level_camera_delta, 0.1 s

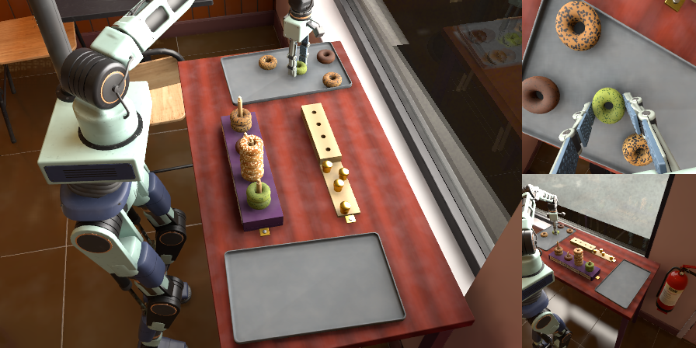R 105 1085 1368, 0 100 0, -56 0 -83, 51. Base. Camera 1113, -1 76 64, 100 1 0

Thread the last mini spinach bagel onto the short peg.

R500486499500500500499 B500500500
